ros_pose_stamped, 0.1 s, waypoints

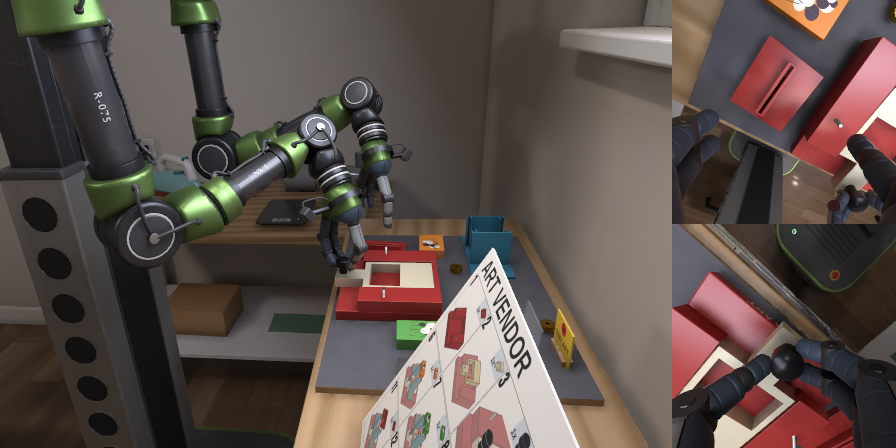R 376 6 81, 0 0 -100, -73 68 0, 19, tips 0 -18 144, 12 18 146, -12 18 146. L 432 154 125, 0 0 -100, 41 -91 0, 105, tips 0 62 145, 12 -60 147, -12 -61 146. Base. Camera 479 -817 506, -13 91 -39, 99 12 -5
right_pose: {position: {x: 0.3763, y: 0.0059, z: 0.0814}, orientation: {x: -0.400, y: 0.916, z: 0.001, w: 0.002}}
right_gripper: {position: 0.0188}
right_thumb: {thumb_x: 0.0000, thumb_y: -0.0177, thumb_z: 0.1441}
right_index: {index_x: 0.0115, index_y: 0.0183, index_z: 0.1462}
right_middle: {middle_x: -0.0115, middle_y: 0.0181, middle_z: 0.1461}
left_pose: {position: {x: 0.4319, y: 0.1544, z: 0.1247}, orientation: {x: 0.977, y: 0.212, z: 0.000, w: 0.001}}
left_gripper: {position: 0.1052}
left_thumb: {thumb_x: 0.0000, thumb_y: 0.0617, thumb_z: 0.1455}
left_index: {index_x: 0.0115, index_y: -0.0604, index_z: 0.1467}
left_middle: {middle_x: -0.0115, middle_y: -0.0607, middle_z: 0.1464}
base: {forward: 0.0000, left: 0.0000, turn_left: 0.000}

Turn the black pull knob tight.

right_pose: {position: {x: 0.3767, y: 0.0062, z: 0.0812}, orientation: {x: -0.552, y: 0.834, z: 0.001, w: -0.003}}
right_gripper: {position: 0.0245}
right_thumb: {thumb_x: 0.0000, thumb_y: -0.0207, thumb_z: 0.1441}
right_index: {index_x: 0.0115, index_y: 0.0203, index_z: 0.1462}
right_middle: {middle_x: -0.0115, middle_y: 0.0201, middle_z: 0.1461}
left_pose: {position: {x: 0.4315, y: 0.1537, z: 0.1252}, orientation: {x: 0.977, y: 0.212, z: 0.000, w: 0.001}}
left_gripper: {position: 0.1055}
left_thumb: {thumb_x: 0.0000, thumb_y: 0.0620, thumb_z: 0.1454}
left_index: {index_x: 0.0115, index_y: -0.0607, index_z: 0.1465}
left_middle: {middle_x: -0.0115, middle_y: -0.0605, middle_z: 0.1468}
base: {forward: -0.0001, left: -0.0002, turn_left: 0.000}
